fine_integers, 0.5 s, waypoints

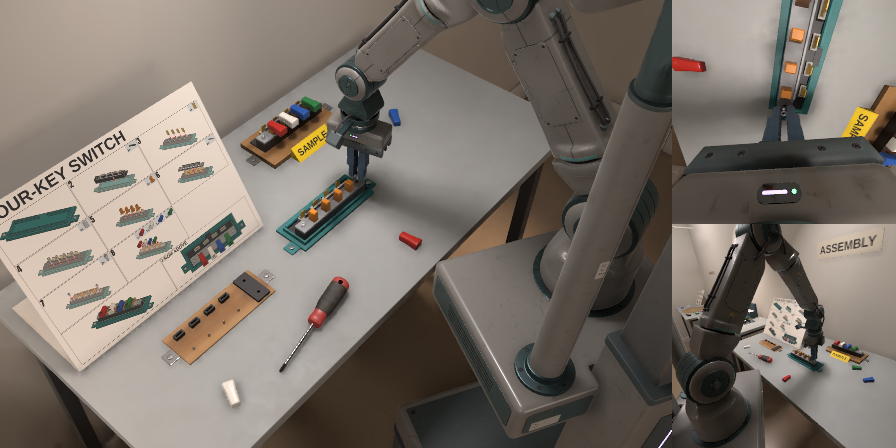R 434 261 63, 0 0 -100, 71 71 0, 8. Base. Camera -538 646 1076, 63 -22 -75, -33 -95 1
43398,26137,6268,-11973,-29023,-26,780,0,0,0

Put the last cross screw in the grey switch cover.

43331,26204,5278,-11911,-29053,9,505,-30,1,-1
